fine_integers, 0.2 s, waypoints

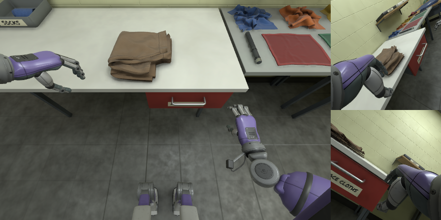R 383 -269 767, 68 0 -73, 73 0 68, 65, tips 15 7 124, 21 87 126, 4 86 126, -13 86 121. L 432 294 933, 17 -12 -98, -80 56 -21, 43, tips 15 -18 124, 21 -76 125, 4 -76 125, -12 -76 122. Base. Head 0 62. Camera 163 0 1253, 47 0 -88, 0 -100 0
38320,-26921,76718,17802,17858,6973,6483,1460,654,12414,2139,8678,12565,398,8594,12552,-1263,8627,12146,43224,29421,93272,-13997,26908,-2847,4286,1479,-1810,12425,2091,-7593,12514,399,-7600,12528,-1249,-7609,12180,0,0,0,15,10832

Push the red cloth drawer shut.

35746,-27525,78452,18195,18255,6492,6354,1460,752,12417,2144,8576,12574,424,8586,12559,-1269,8638,12141,43242,29442,93271,-13998,26907,-2839,4270,1490,-1788,12426,2089,-7599,12512,403,-7606,12525,-1245,-7615,12177,8,-2,1,15,10824
